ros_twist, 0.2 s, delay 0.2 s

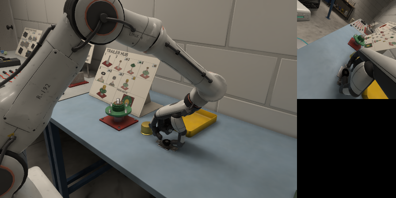R 592 -16 12, -1 0 -100, -9 100 0, 23, tips 24 36 155, 24 98 157, 9 61 105, -14 57 94, -30 55 84. Camera 28 -462 492, 66 64 -39, 71 -71 2

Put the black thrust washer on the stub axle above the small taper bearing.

twist: {linear: {x: 0.000, y: 0.000, z: 0.000}, angular: {x: 0.00, y: 0.00, z: 0.00}}
gripper: {position: 0.021}
thumb: {thumb_x: 0.000, thumb_y: 0.014, thumb_z: 0.000}
index: {index_x: 0.000, index_y: -0.013, index_z: 0.000}
middle: {middle_x: 0.000, middle_y: 0.000, middle_z: 0.000}
ring: {ring_x: 0.000, ring_y: 0.000, ring_z: 0.000}
little: {little_x: 0.000, little_y: 0.000, little_z: 0.000}
